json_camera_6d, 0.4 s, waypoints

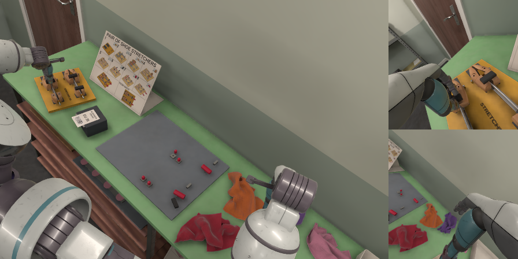R 236 206 999, -13 66 74, 46 -62 63, 119, tips 21 -14 152, 30 130 154, 6 130 155. L -780 -274 1769, -9 67 73, 45 68 -57, 10, tips 21 -40 153, 32 -71 154, 9 -69 153. Base. Camera 1303, 13 -66 -74
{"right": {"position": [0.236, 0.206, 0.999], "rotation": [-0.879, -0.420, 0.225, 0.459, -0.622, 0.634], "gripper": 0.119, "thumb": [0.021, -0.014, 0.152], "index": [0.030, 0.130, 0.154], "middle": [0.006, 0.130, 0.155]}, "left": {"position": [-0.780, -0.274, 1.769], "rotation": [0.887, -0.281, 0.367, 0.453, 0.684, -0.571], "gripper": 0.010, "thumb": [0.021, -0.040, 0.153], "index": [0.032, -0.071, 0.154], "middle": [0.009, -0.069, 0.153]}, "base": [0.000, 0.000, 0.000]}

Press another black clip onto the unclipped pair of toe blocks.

{"right": {"position": [0.236, 0.205, 1.000], "rotation": [-0.879, -0.419, 0.226, 0.459, -0.622, 0.635], "gripper": 0.119, "thumb": [0.021, -0.014, 0.152], "index": [0.030, 0.130, 0.154], "middle": [0.006, 0.130, 0.155]}, "left": {"position": [-0.782, -0.259, 1.785], "rotation": [0.887, -0.279, 0.369, 0.453, 0.681, -0.575], "gripper": 0.001, "thumb": [0.026, -0.077, 0.138], "index": [0.030, -0.056, 0.148], "middle": [0.007, -0.053, 0.145]}, "base": [0.000, 0.000, 0.000]}
